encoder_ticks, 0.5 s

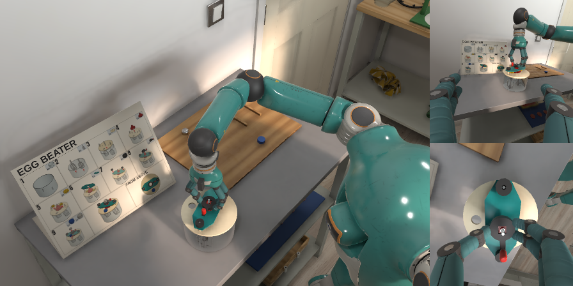R joints 102 58 -67 96 -79 97 87, 490 -147 149, -5 2 -100, -90 43 5, 32, tips 0 -25 145, 12 25 146, -12 24 146. L joints 24 41 17 117 -69 66 -135, 453 197 197, 36 -93 -7, -93 -37 0, 126, tips 0 75 145, 12 -74 147, -12 -74 147. Torso joints 450. Base. Camera 574 609 1170, -9 -69 -72, -99 14 0
3211,2707,1287,3142,1146,3152,3040,32,0,-25,145,12,25,146,-12,24,146,2323,2511,2247,3375,1259,2801,507,126,0,75,145,12,-74,147,-12,-74,147,450,0,0,2048

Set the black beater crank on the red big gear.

3207,2706,1286,3146,1144,3150,3043,18,0,5,133,12,-1,136,-12,-1,137,2323,2511,2246,3375,1259,2801,507,126,0,75,145,12,-74,147,-12,-74,147,449,0,0,2048
